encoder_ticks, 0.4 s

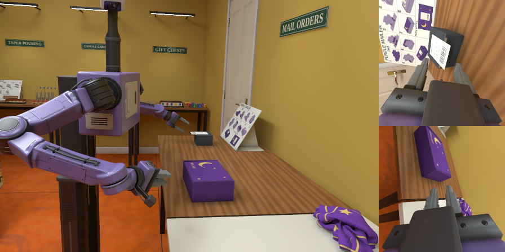R joints 115 139 45 121 -21 -72 -146, 324 -353 955, 55 80 -26, 43 1 90, 20. L joints 115 140 58 100 -58 -33 -134, 322 685 918, 85 16 -51, -50 -10 -86, 56. Torso joints 787. Base. Camera 440 -1245 1306, -5 98 -19, 100 5 4
3356,3626,2562,3420,1803,1233,387,20,3353,3644,2707,3180,1383,1674,519,56,787,0,0,2048

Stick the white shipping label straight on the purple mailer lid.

3357,3626,2561,3419,1804,1234,387,20,3360,3644,2708,3171,1393,1670,505,56,787,0,0,2048
